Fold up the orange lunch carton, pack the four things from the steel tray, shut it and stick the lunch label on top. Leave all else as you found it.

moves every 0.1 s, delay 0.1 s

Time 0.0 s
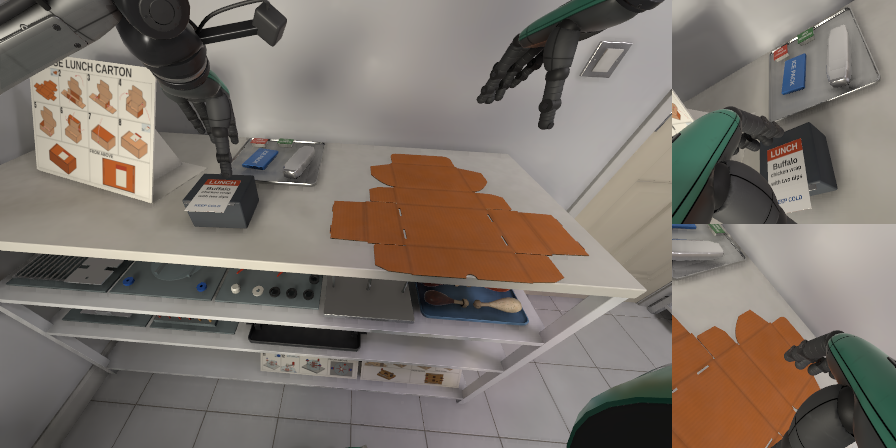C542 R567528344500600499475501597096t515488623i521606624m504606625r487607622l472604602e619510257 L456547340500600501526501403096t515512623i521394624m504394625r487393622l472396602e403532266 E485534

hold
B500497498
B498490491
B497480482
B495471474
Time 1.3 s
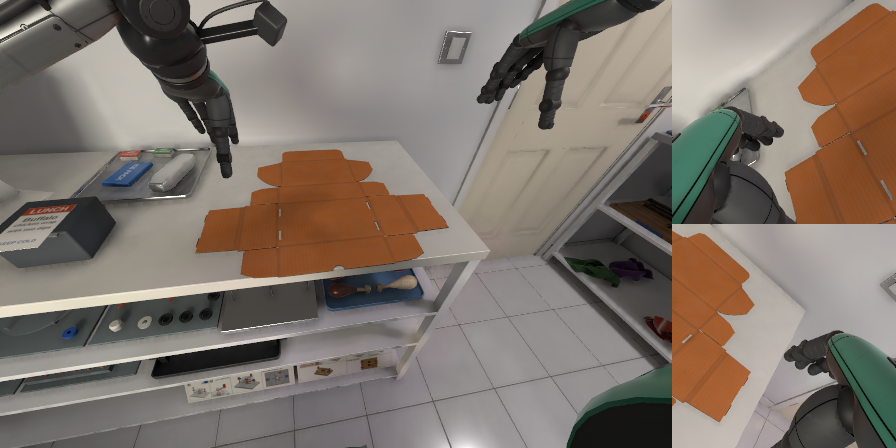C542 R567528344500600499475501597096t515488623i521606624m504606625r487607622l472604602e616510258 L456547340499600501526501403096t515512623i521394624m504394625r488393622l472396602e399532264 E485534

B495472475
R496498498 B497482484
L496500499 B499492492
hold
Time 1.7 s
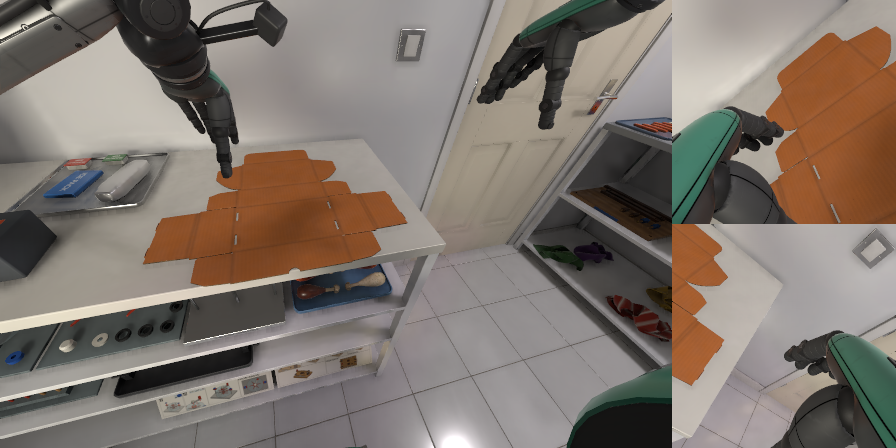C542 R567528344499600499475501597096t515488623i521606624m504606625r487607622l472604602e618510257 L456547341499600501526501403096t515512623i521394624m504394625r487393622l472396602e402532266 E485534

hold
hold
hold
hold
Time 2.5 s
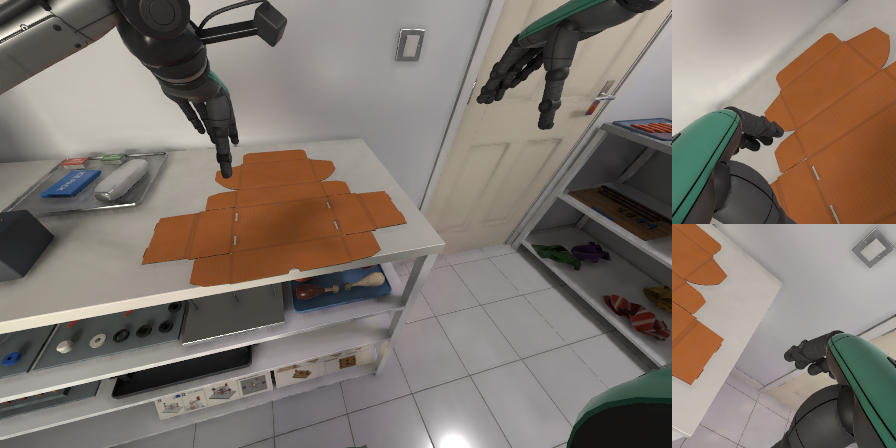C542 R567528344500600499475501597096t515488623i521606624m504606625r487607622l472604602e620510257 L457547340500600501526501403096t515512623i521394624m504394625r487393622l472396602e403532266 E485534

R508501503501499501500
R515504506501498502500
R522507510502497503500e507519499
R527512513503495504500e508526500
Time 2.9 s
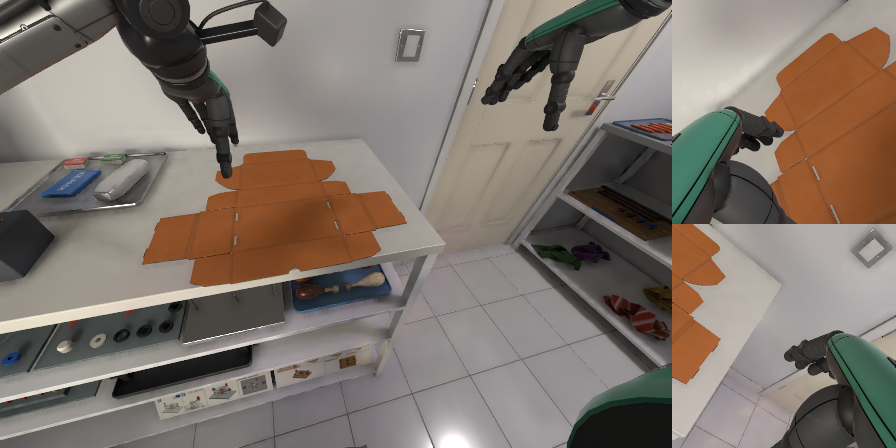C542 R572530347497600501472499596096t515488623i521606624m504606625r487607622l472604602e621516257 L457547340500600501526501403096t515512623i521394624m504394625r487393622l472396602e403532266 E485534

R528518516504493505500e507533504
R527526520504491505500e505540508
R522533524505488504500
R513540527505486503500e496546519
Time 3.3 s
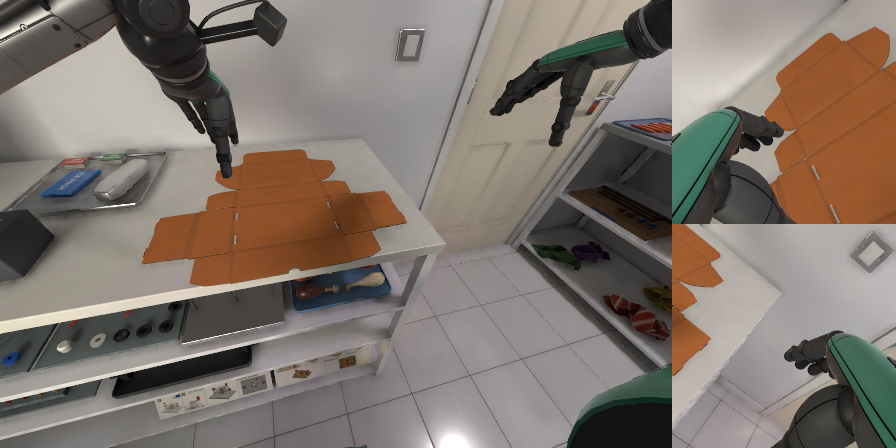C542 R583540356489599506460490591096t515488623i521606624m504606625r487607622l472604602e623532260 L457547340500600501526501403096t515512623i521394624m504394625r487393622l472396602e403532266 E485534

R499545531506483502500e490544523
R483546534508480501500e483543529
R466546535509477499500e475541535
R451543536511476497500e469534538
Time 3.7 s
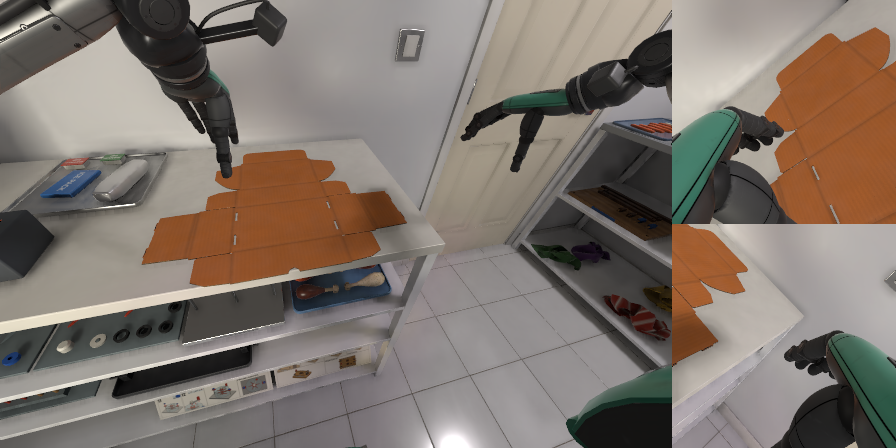C542 R577560370484598512436481574096t515488623i521606624m504606625r487607622l472604602e616551273 L457547340500600501526501403096t515512623i521394624m504394625r487393622l472396602e402532266 E485534

R438535534512474495500e464525539
R429527530514474494500e461517539
R424518525515474492500e459510536
R424510520516475492500e459504533
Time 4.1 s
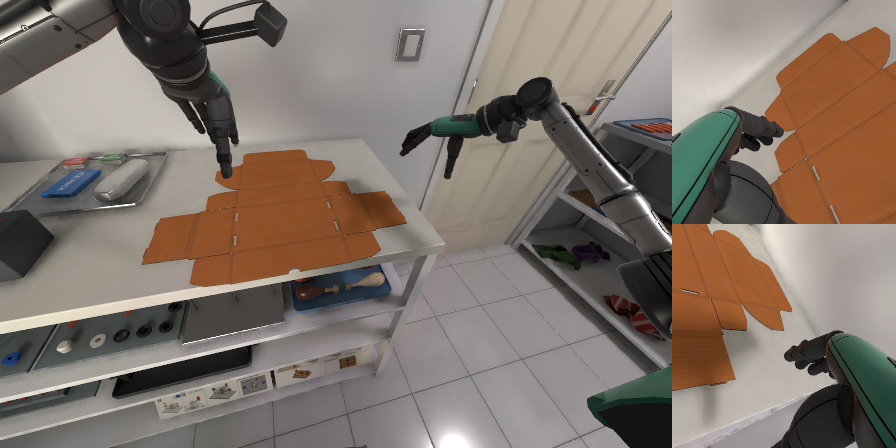C542 R548572383486596524411477539096t515488623i521606624m504606625r487607622l472604602e599559289 L457547340499600501526501403096t515512623i521394624m504394625r487393622l472396602e403532266 E485534

R428503515516477492500e461499528
R436499510515479492500e465495523
R446496506513483492500e470493518
R458496503510487494500e477494513
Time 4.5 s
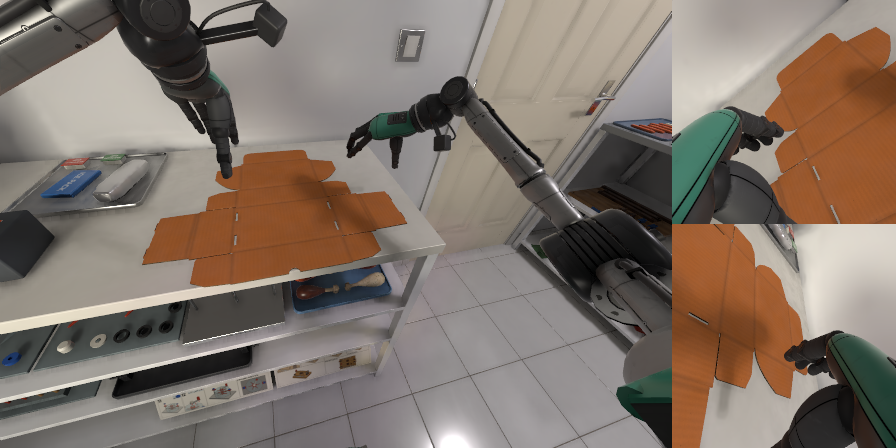C542 R520572389487591540401484505096t515488623i521606624m504606625r487607622l472604602e584557300 L457547341500600501526501403096t515512623i521394624m504394625r487393622l472396602e403533266 E485534

R471496502508491496500e484495509
R484497501505495498500
hold
hold
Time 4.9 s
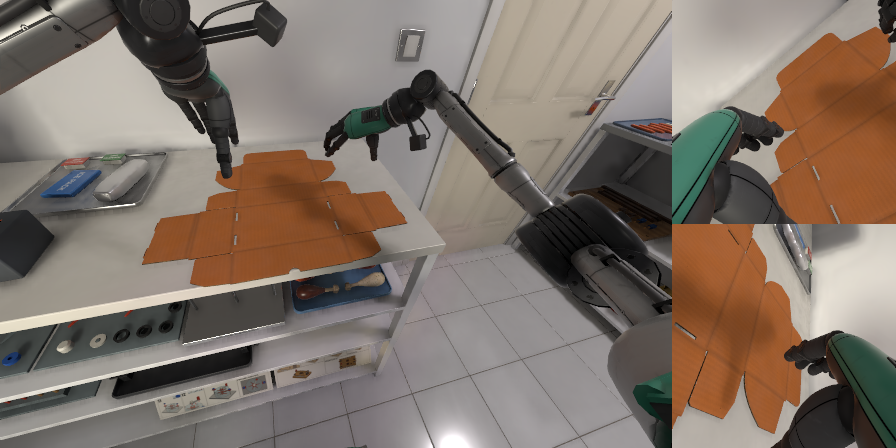C542 R511571390487588545401488495096t515488623i521606624m504606625r487607622l472604602e579556302 L457547340500600501526501403096t515512623i521394624m504394625r487393622l472396602e403532266 E485534

hold
hold
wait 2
R501499499
hold
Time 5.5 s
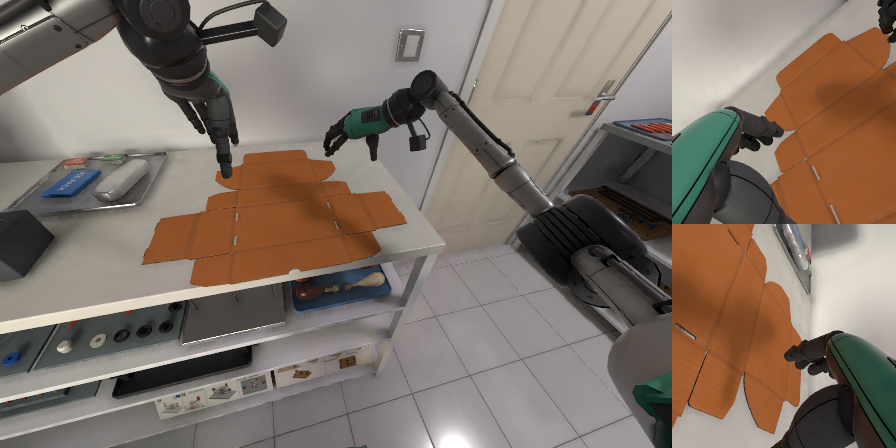C542 R512571390487588545401488495096t515488623i521606624m504606625r487607622l472604602e579556302 L457547340500600501526501403096t515512623i521394624m504394625r487393622l472396602e403533266 E485534

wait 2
Rm500498500
Ri498500500m500481499r500489501l500498501
Ri496500500m500456485r500458494l502476507
Ri495500500m502445462r502437467l506446496
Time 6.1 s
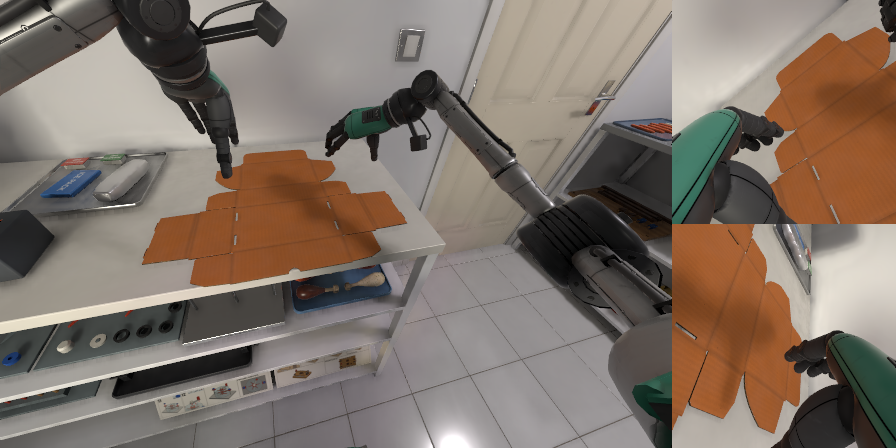C542 R512571389487588545401488495092t515488623i519606624m504584623r487590622l472598605e579556302 L457547340500600501526501403096t515512623i521394624m504394625r487393622l472396602e403533266 E485534

Rm502459456r503449448l507439468
Ri498500500m502482469l505461455
Rl501489465
Rm500499494l500501484
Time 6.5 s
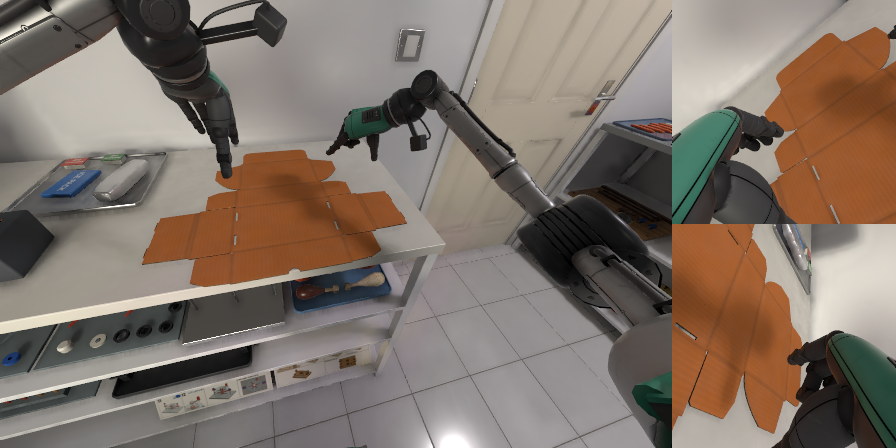C542 R512571389487588545401488495071t515488623i516605624m506544580r490539572l479537570e579556302 L457547340500600501526501403096t515512623i521394624m504394625r487393622l472396602e403533266 E485534

R500500500m500500495r500501495l500501494
E510505
E533517
E558530
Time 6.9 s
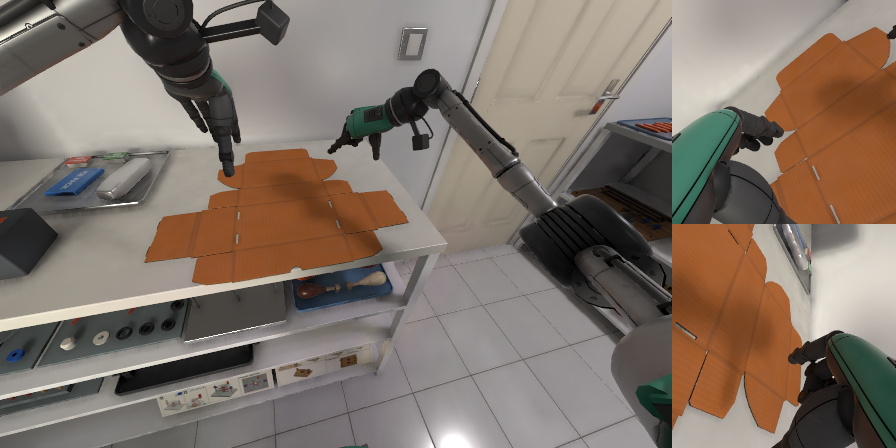C543 R518571389489588546401488499072t515488623i515606624m506543574r490540567l478539560e582555299 L461547342500600501522501402096t515512623i521394624m504394625r487393622l472396602e404532270 E488535

E570536
E559531
hold
hold
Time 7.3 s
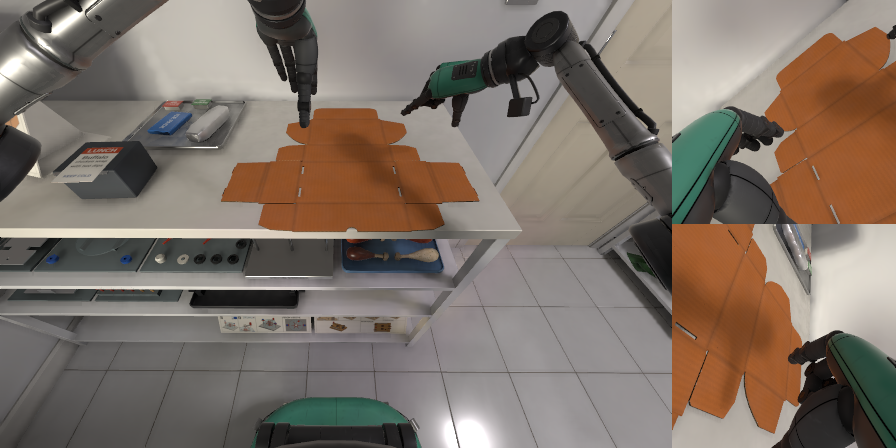C551 R559568381500588547404488524072t515488623i515606624m506543574r490540566l478539560e598552278 L492543350500600501497501400096t515512623i521394624m504394625r487393622l472396602e419529294 E502543

hold
hold
hold
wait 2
R500507502t500505501i500495501 L501516509499505499500
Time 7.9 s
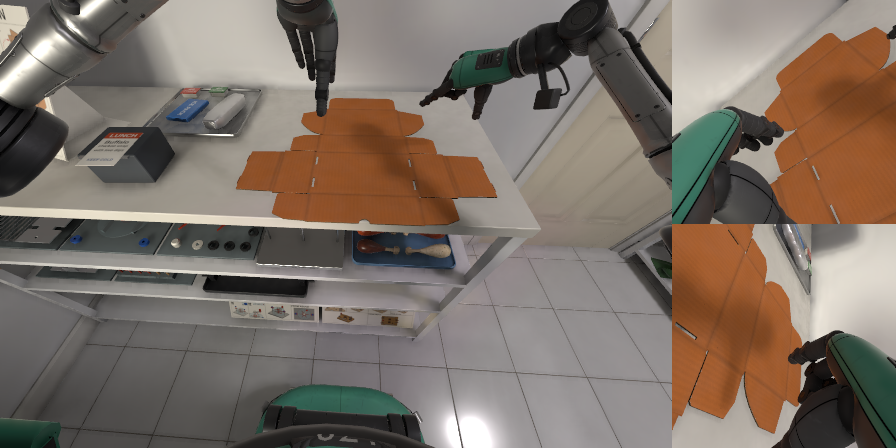C552 R561567380501588547404488526072t515488623i515606624m506543574r490540566l478539560e599552276 L494543350500600501495501400096t515512623i521394624m504394625r487393622l472396602e420529295 E503543

R500514504500499500500t500511502i500490502 L501533519497509498500
R499518505t500512501i500488501 L501541524496511497500
R499517505t500511499i500487495 L502540524496511497500
R500516505t500510494i500489491 L502540523497511497500
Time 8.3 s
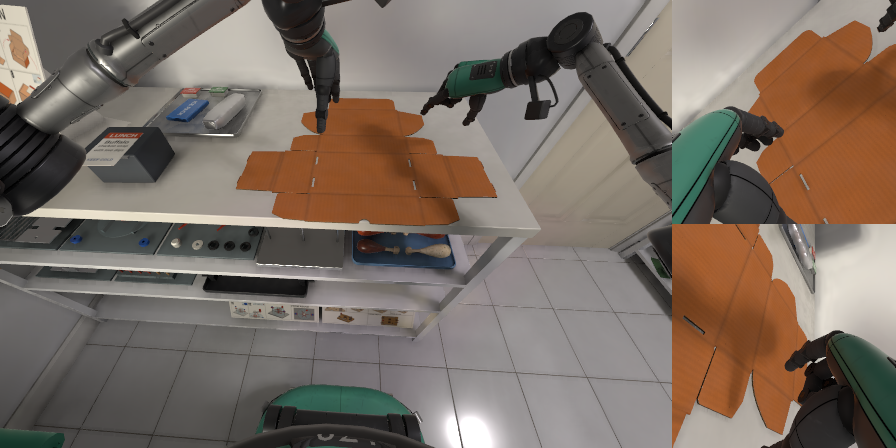C552 R561573381501588547404488525054t515499625i516593625m506543574r490540566l478539560e598554277 L495556358502600496482497402096t515512623i521394624m504394625r487393622l472396602e419535295 E503543

R500515504t500511488i500488484 L502539523497511497500
R499515504t501511484i501489487 L501538522497510497500e505514500
R499515504t501510488i501490492 L501535521498510497500
R500513503t500506493i500497497 L501529517498508497500
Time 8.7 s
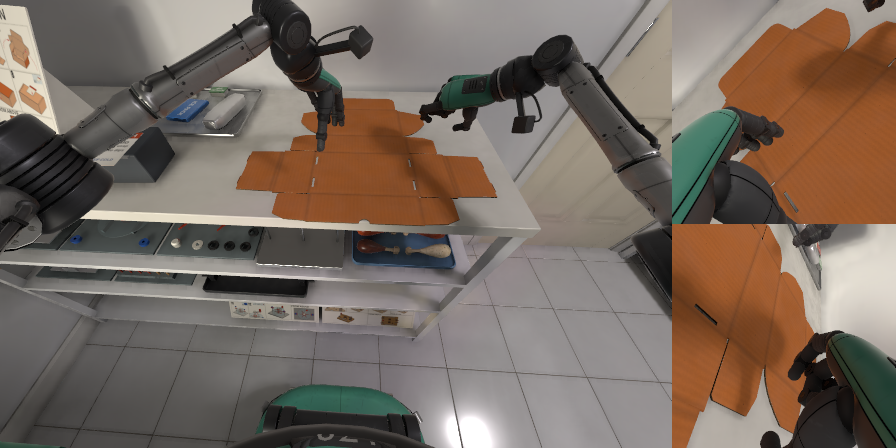C552 R561581384501588547404487525029t517515609i516575608m506543574r490540566l478539560e595556277 L495575368505599489465492407096t515512623i521394624m504394625r487393622l472396602e422543295 E503543

R500511503i500497499 L501521513499506498500
R500508502500500500500t500504499 L501511507500503499500
R500507502t500504499i501496499r500500499l500500499
R500506502t500501500i500499500
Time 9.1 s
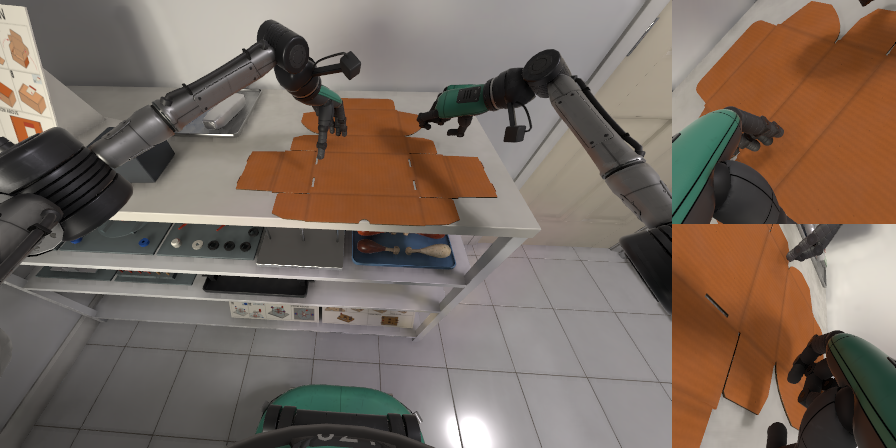C552 R561585385501588547404488525022t516521606i517572607m506543574r490540566l478539560e594557278 L496581372506599488460491409096t515512623i521394624m504394625r487393622l472396602e424546296 E503543

R499505501t500502499i500497499
R499503500t501507498i501492498m500500497r500500498l501501498
R500501500t501500500i500500501m500500501r500500501l501500500
R500500500t500499501i499503501m500500501r500500501
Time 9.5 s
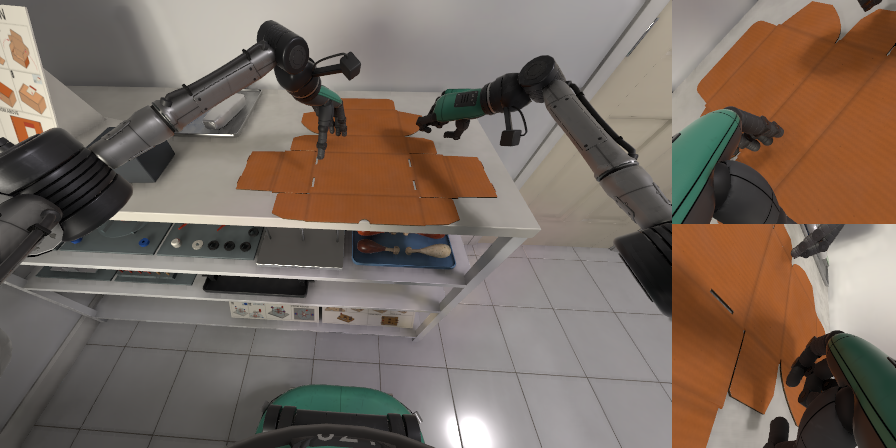C552 R561587385501588547404488525015t517525605i518567606m506543572r490540565l479539558e593558278 L496581372506599488460491409096t515512623i521394624m504394625r487393622l472396602e424546296 E503543

hold
hold
Ri500501500
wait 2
L501499499
hold
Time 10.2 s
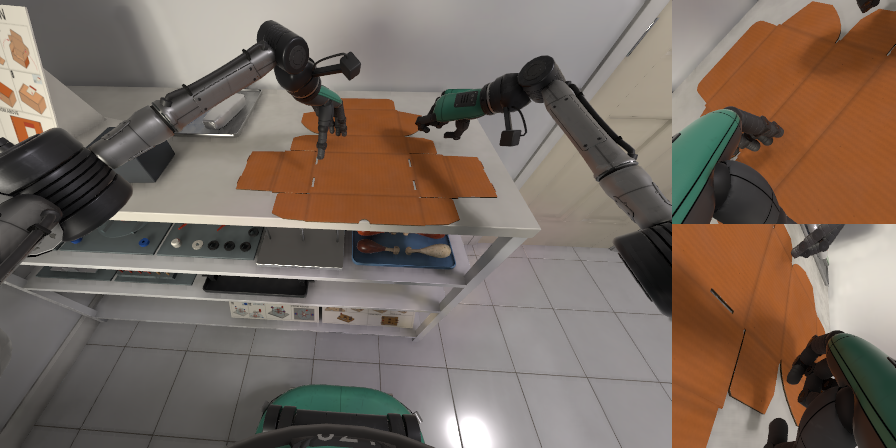C552 R561587385501588547404488525021t516522606i517572607m506543574r490540566l479539559e593558278 L496581372506599488460491409096t515512623i521394624m504394625r487393622l472396602e424546296 E503543

hold
hold
R498512498 L500511500
R497523497 L500522499
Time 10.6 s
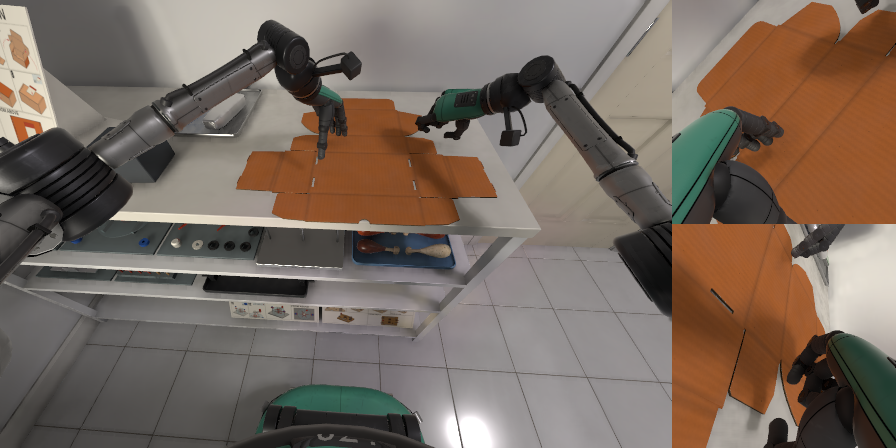C552 R560588385501588547404488525021t516522606i517572607m506543574r490540566l479539559e593559278 L496582372506599488460492409096t515512623i521394624m504394625r487393622l472396602e424547296 E503543

R498525498 L500522499
R499517499 L500514500
R500511499 L500509499
Rt503499501
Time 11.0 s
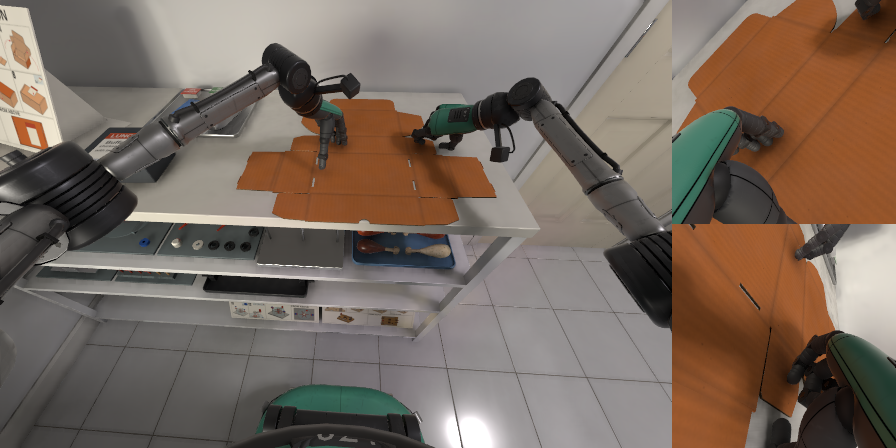C552 R560594385501588548404487525020t513523605i517572607m506543574r490540566l479539559e593562278 L496587372507599490460493409096t515512623i521394624m504393624r487393622l472396602e424550296 E503543

Rt504498502 Lm500500501
Rt505498502
R499508501t506498502i500500501
R496505501t507497503 L500508501
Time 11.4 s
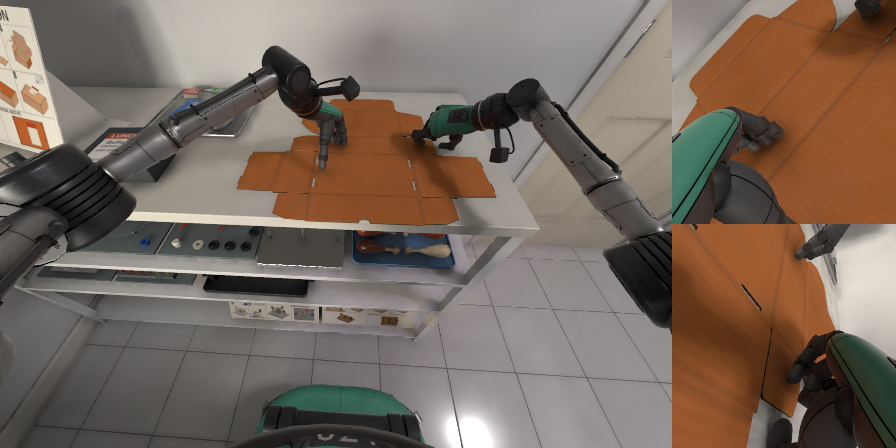C552 R560594385501588548404488525020t513523605i517572607m506543574r490540566l479539559e593562278 L496587372507599491460494409096t515512623i521394624m504394624r487393622l472396602e424550296 E503543

R492503501 L500509501
R490503501t507498502 Lm500499502
R491504501
R493505501t506499501
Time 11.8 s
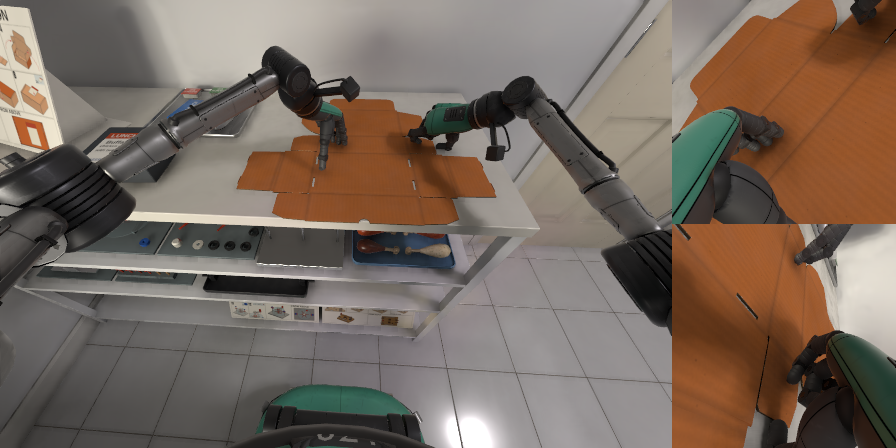C552 R557593385501588547404488525022t517521607i517572608m506543574r490540566l479539559e592562278 L496587372507599491460495409096t515512623i521394624m504394625r487393622l472396602e423550295 E503543

R493505502
Rt505501500 Lm501498501
hold
R496502501t505503499
R495499501t505504499 Lm501497500
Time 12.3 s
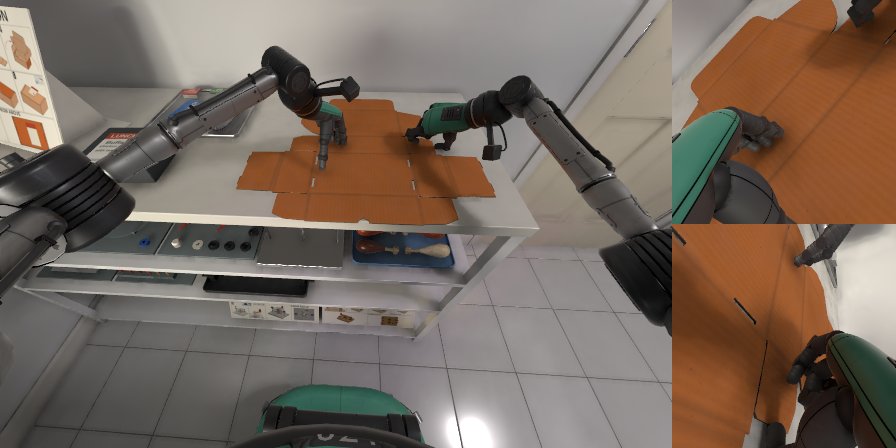C552 R556593385501588547404488525024t517518608i517572608m506543574r490540566l479539559e592562278 L496587372507599492460495408096t515512623i521394624m504395626r487393622l472396602e423550295 E503543

R495494502
R494490502t504506498
R492486501e502493502 Lm501497501
R490484501t501508497e502492503
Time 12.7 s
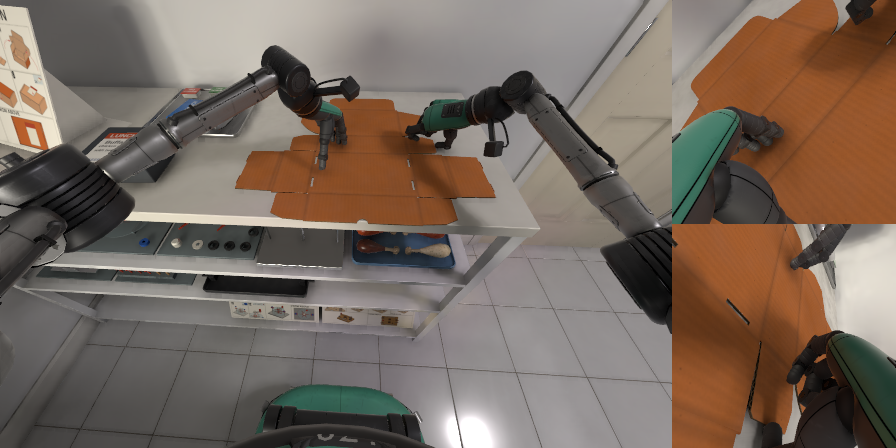C552 R555590385501588547404488525025t520517608i517572608m506543574r490540566l479539559e592560278 L496587372507599492460495408096t515512623i521394624m504393625r487393622l472396602e423550295 E503543

R487482502t500509497
R484484502t500509497 Lm501499501
R487491502t500510497
R496497503t498501500 Lm501501501
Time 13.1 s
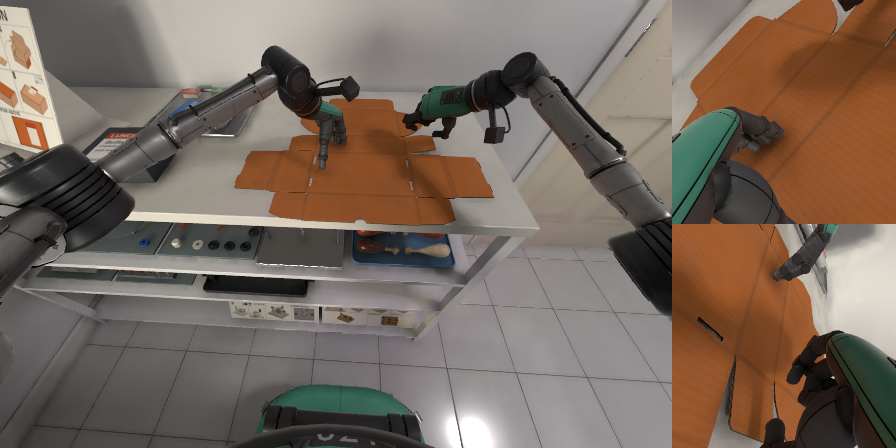C552 R551584385500588547404488524019t519523606i517572608m506543574r490540566l479539559e592558280 L496587372507599492460495408096t515512623i521394624m504391625r487393622l472396602e423550295 E503543

Rt498496501
Lm500502501
Rt499497501 Lm500502501
hold
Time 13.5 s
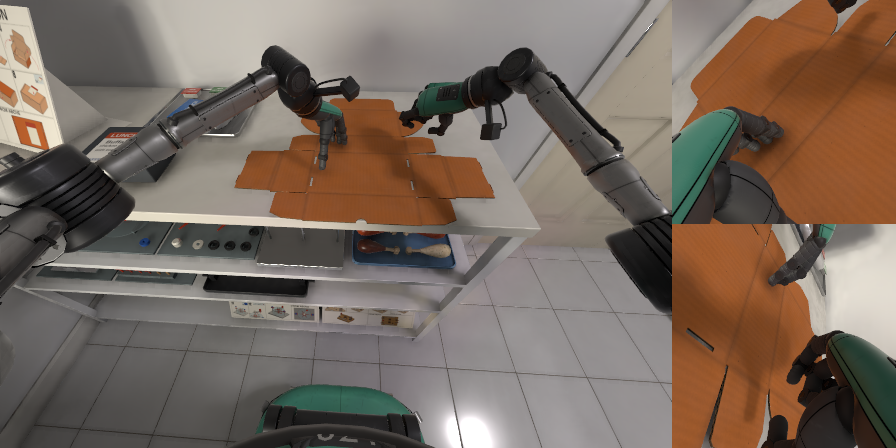C552 R550583385501588547404488525020t517523606i517572608m506543574r490540566l479539559e592558280 L496587372507599492460495408096t515512623i521394624m504392625r487393622l472396602e423550295 E503543

R501501502 Lm500502501
R501502502
Lm500503501
hold
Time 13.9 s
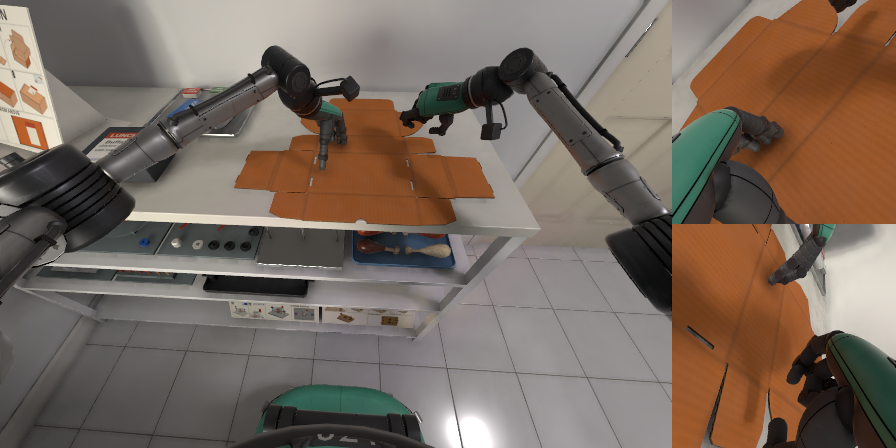C552 R551583385501588547404488525021t517522607i517572608m506543574r490540566l479539559e592557280 L496587372507599491460495408096t515512623i521394624m504392625r487393622l472396602e423550295 E503543

Lm500503502
hold
R507503501 Lm500504502
R520506501
R527508501
R524507501
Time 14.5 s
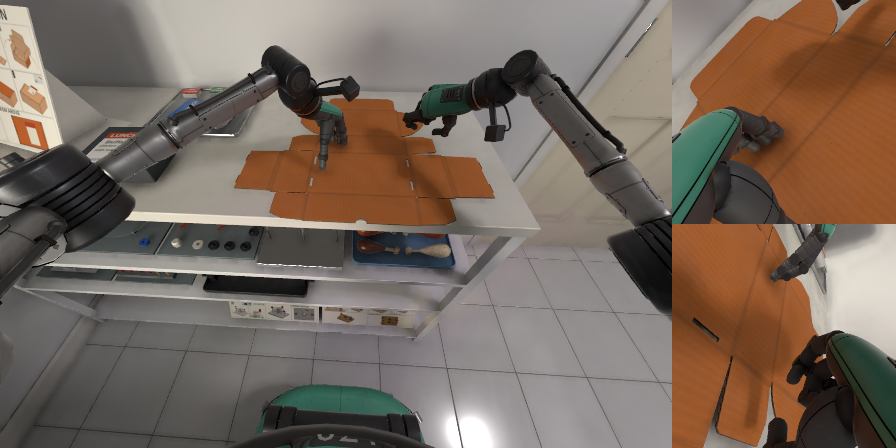C552 R556585385501588547404488525021t517522607i517572608m506543574r490540566l479539559e593558279 L496587372507599492460495409096t515512623i521394624m504392625r487393622l472396602e423550295 E503543

R515505501 Lm500505502
Lm501505502
hold
hold
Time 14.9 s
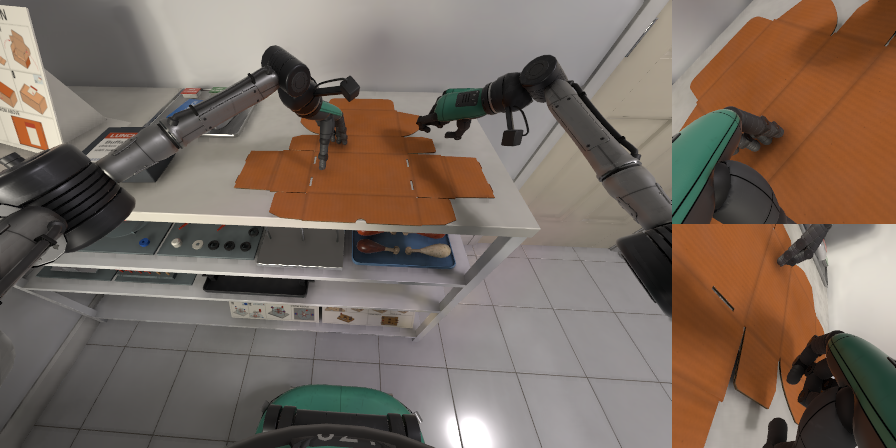C552 R561586385501588547404487525021t517522607i517572608m506543574r490540566l479539559e594558278 L496587372507599492460495408096t515512623i521394624m504393625r487393622l472396602e423550295 E503543

hold
R497508501
R494515501 Lm500506502
R492518501
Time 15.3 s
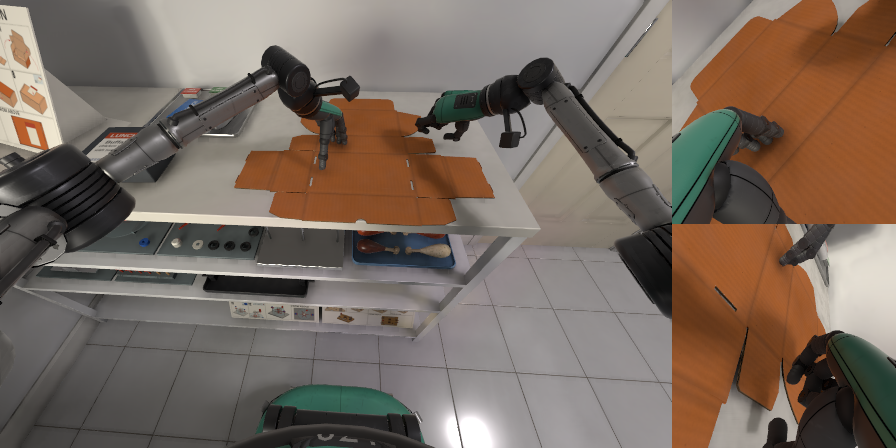C552 R560589385501588547404488525021t517522607i517572608m506543574r490540566l479539559e593559278 L496587372507599492460495408096t515512623i521394624m504393625r487393622l472396602e423550295 E503543

R493517501
R496517501
R499517501
R500513501
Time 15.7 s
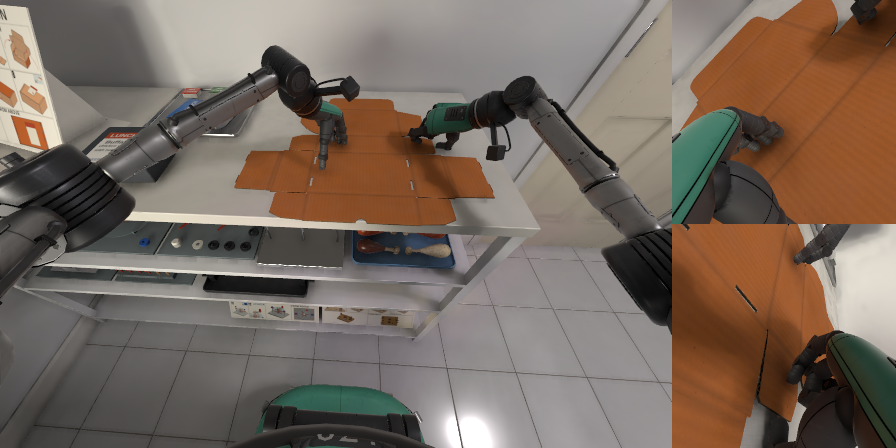C552 R558594385501588548404487525020t515523605i517572608m506543574r490540566l479539559e592562278 L496587372507599492460495408096t515512623i521394624m504392625r487393622l472396602e423550295 E503543

R500512502 Lm501508502
R500512502t502498502
Rt503498503i500499500 Lm501509502
R499511502
R496508501t504497503 Lm501510502
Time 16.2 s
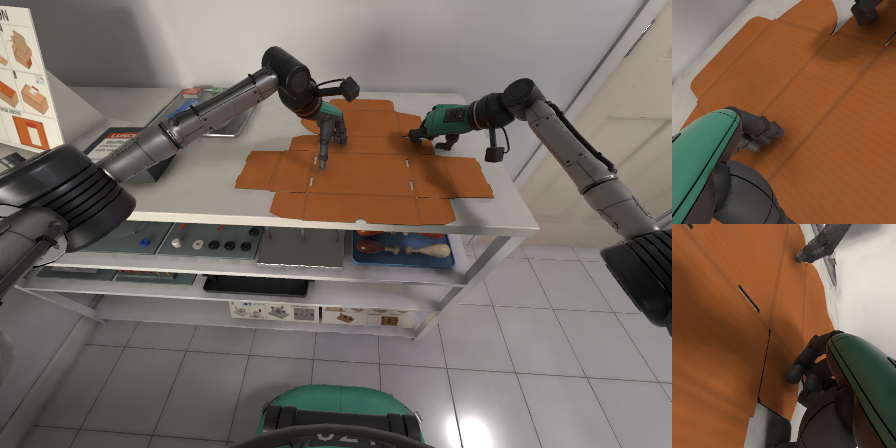C552 R558594386501588548404488525020t515523605i517572608m506543574r490540566l479539559e592562278 L496587373507599492460495408096t515512623i521394624m504392625r487393622l472396602e423550296 E503543

R493504500499500500500
R491504500t505498503
R492504501
R493505501t505499502 Lm501509502
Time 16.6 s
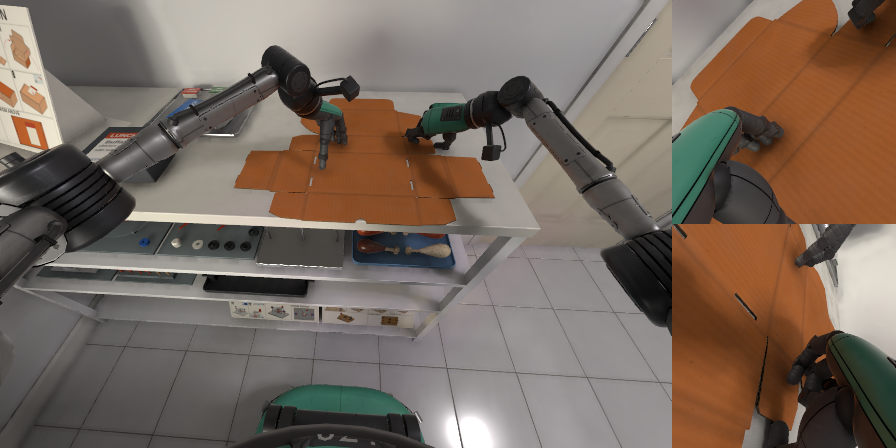C552 R556593385502588547404489525022t515520607i517571608m506543574r490540566l479539559e592562278 L496587372507599492460495408096t515512623i521394624m504393625r487393622l472396602e423550295 E503543

R493505501t505500501i500501500
R494506501t506502500
R495506501 Lm501510503
R495503501t506504499
R495499500
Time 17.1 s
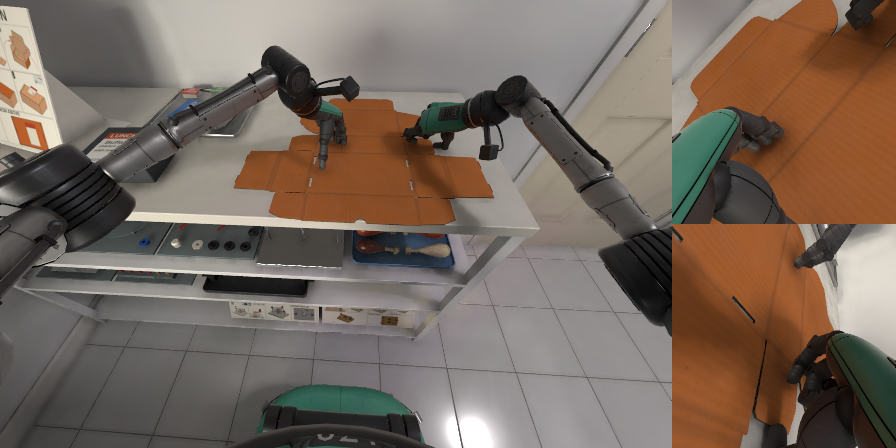C552 R555593385502588547404489525025t515518608i517572608m506543574r490540566l479539559e591562278 L496587372507599492460495408096t515512623i521394624m504393625r487393622l472396602e423550295 E503543

R494494500t506505499 Lm501509502
R494490501t504506498
R493486502t502507498 Lm500505501
R490484501t501508497 Lm500504501
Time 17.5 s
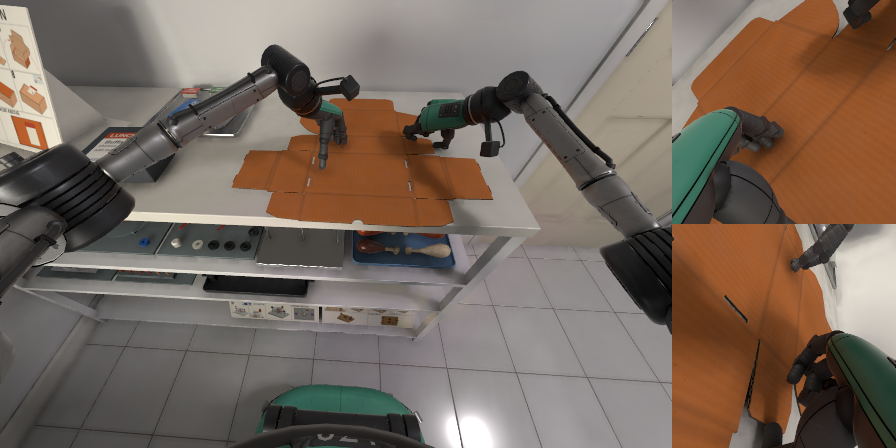C552 R554591385502588547404488525025t520517608i517572608m506543574r490540566l479539559e592561278 L496587372507599492460495408096t515512623i521394624m504397626r487393622l472396602e423550295 E503543

R486482501t501509497e500492504 Lm501503501
R484483502t500509497e499491505 Lm501502501
R488490502t501509498 Lm501501501
Rt501508499 Lm501500502
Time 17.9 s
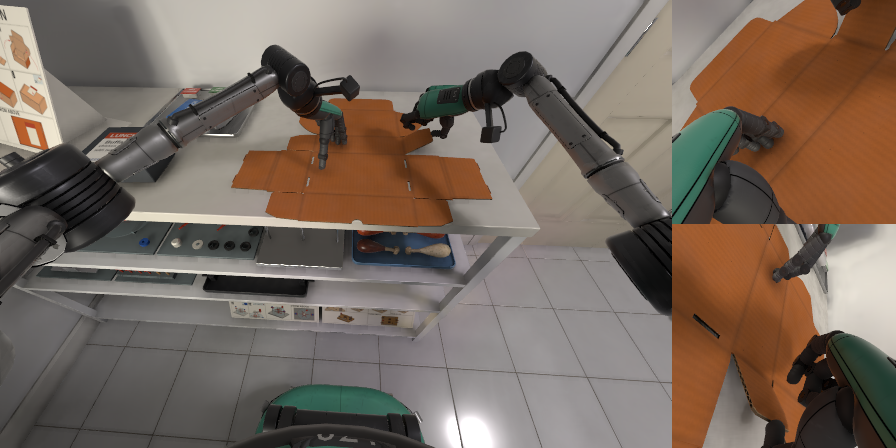C552 R550583385502588547404488525022t518520605i517572608m506543574r490540566l479539559e591557280 L496587372507599492460495408096t515512623i521394624m504397625r487393622l472396602e423550295 E503543

Rt501507499
Rt500506499 Lm501500502
Rt500505500 Lm501499501
hold
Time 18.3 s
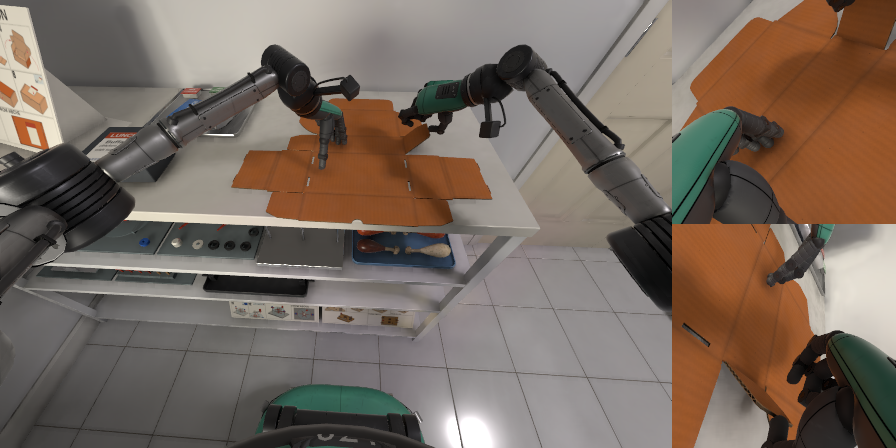C552 R550582385502588547404488525019t517524604i517572608m506543574r490540566l479539559e592557280 L496587372507599492460495408096t515512623i521394624m504397626r487393622l472396602e423550295 E503543

Rt501503501 Lm501498500
R497504502t501502502
R499504502 Lm502497500
R506505501500499502500t501501502
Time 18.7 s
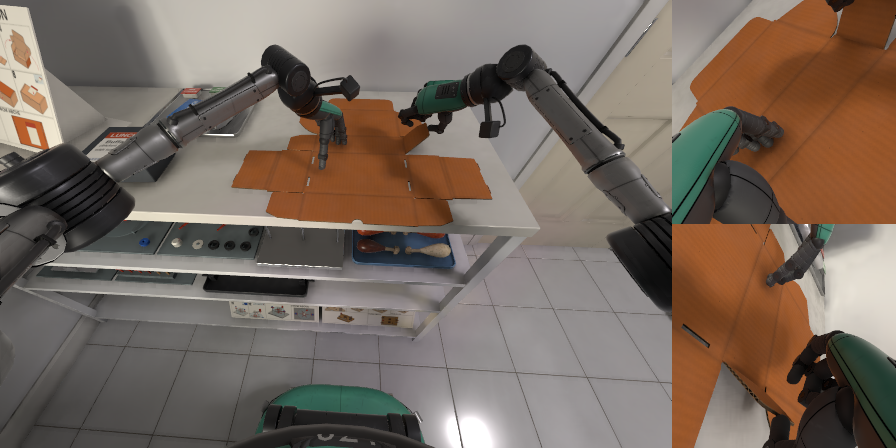C552 R550582385501588547404488525018t516524605i517572608m506543574r490540566l479539559e592557280 L496587372507599491460495408096t515512623i521394624m504396625r487393622l472396602e423550295 E503543

R514506500501499504500t501501502 Lm501496501
R519510500501498504500t501499501
R517516500501498504500 Lm500495501
R510521500501498504500t499497500
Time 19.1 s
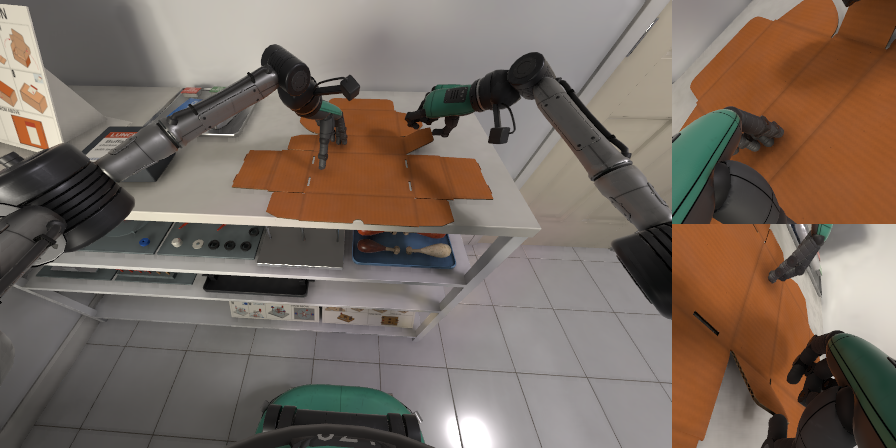C552 R554584385497588548404484523018t518525607i517572608m506543574r490540566l479539559e593559278 L496587372507599491460495408096t515512623i521394624m505396626r487393622l472396602e423550295 E503543

R502520501501498504500t499497499 Lm501494500
R492513503
R485504503 Lm500493500
R485494503500501498500
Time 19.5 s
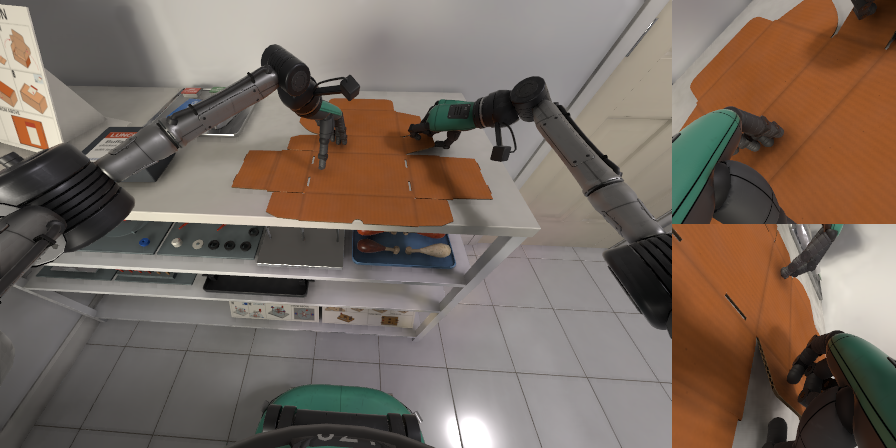C552 R555591384491587549405478520021t517522607i517572608m506543574r490540566l479539559e592562277 L496587372507599491460495408096t515512623i521394624m504396626r487393622l472396602e423550295 E503543

R489487503499502497500 Lm500492500
R489483503498502496500 Lm500492499
R486483503498502496500 Lm501491499
R481484503499502496500t499500500 Lm501491499
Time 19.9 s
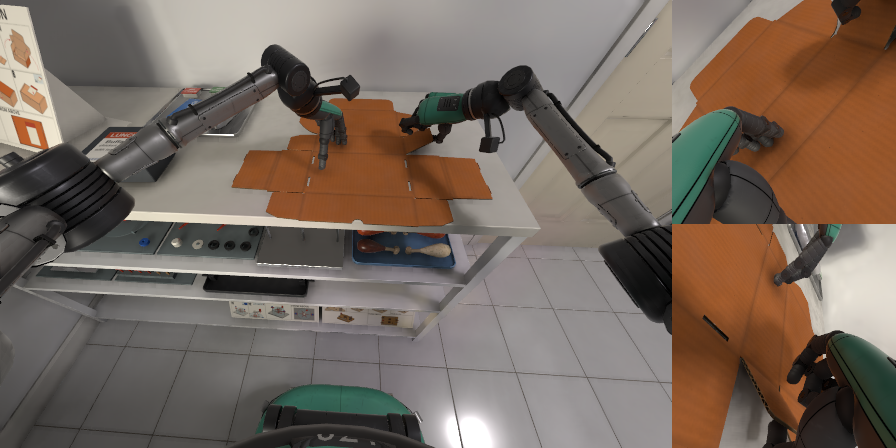C552 R549585385496588548404483523021t517521606i517572608m506543574r490540566l479539559e591559280 L496587372507599491460495408096t515512623i521394624m504396626r487393622l472396602e423550295 E503543

R478487504499502497500
R475492504499501498500 Lm500492499
R473497504t500501500
R474505503
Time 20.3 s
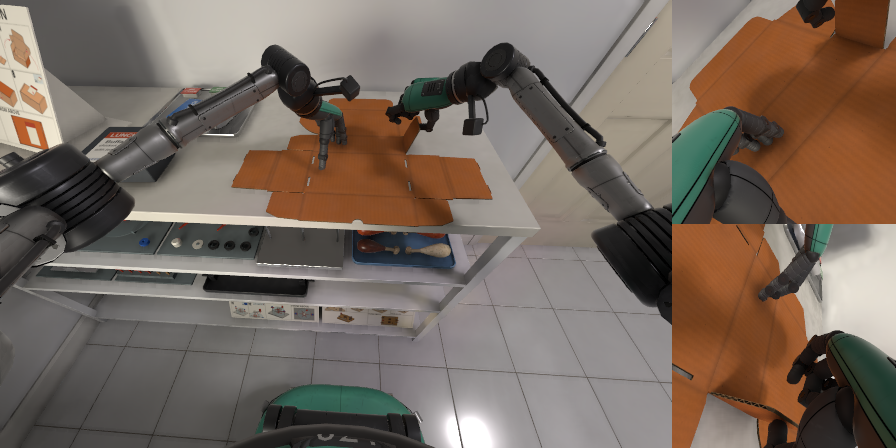C552 R541581386501588547404487525022t516521607i517572608m506543574r490540566l479539559e588557282 L496587372507599491460495408096t515512623i521394624m504393625r487393622l472396602e423550295 E503543

R476511504 Lm500493500
R478515503e491502503
R481516503t500501499
R486518503
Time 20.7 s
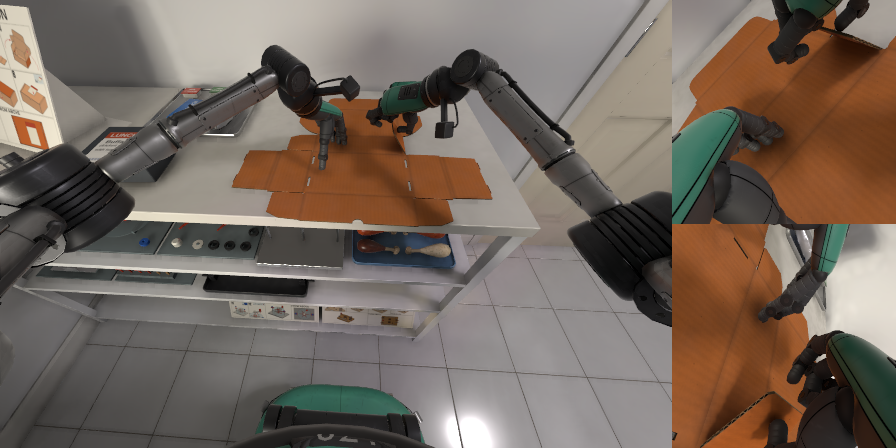C552 R529584386501588547404488525021t516521607i517572608m506543574r490540566l479539559e582558285 L496587372507599491460495408096t515512623i521394624m504393625r487393622l472396602e423550295 E503543

R489520503
R494515502t501501500
R499505502
R507491501
